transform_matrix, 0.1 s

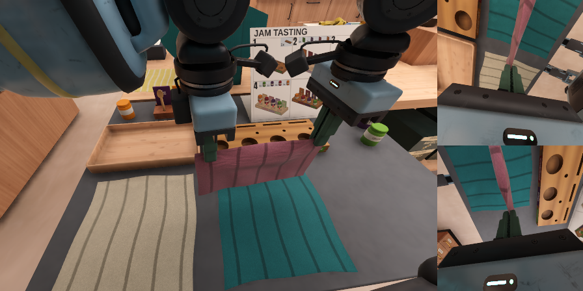R 432 -249 181, 1 0 -100, 100 0 1, 3. L 436 -45 182, -1 1 -100, -100 0 1, 3. Base. Head -12 45. Camera 230 -17 406, 69 -15 -71, -21 -98 0
right matrix: 0.001 1.000 0.009 0.432 1.000 -0.001 0.004 -0.249 0.004 0.009 -1.000 0.181; gripper: 0.003
left matrix: 0.005 -1.000 -0.007 0.436 -1.000 -0.005 0.007 -0.045 -0.007 0.007 -1.000 0.182; gripper: 0.003
base: 0.000 0.000 0.000
head: -0.210 0.787

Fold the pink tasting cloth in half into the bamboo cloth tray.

right matrix: 0.000 1.000 0.009 0.432 1.000 0.000 0.005 -0.249 0.005 0.009 -1.000 0.181; gripper: 0.000
left matrix: 0.006 -1.000 -0.007 0.436 -1.000 -0.006 0.008 -0.045 -0.008 0.007 -1.000 0.182; gripper: 0.000
base: 0.002 0.017 0.005
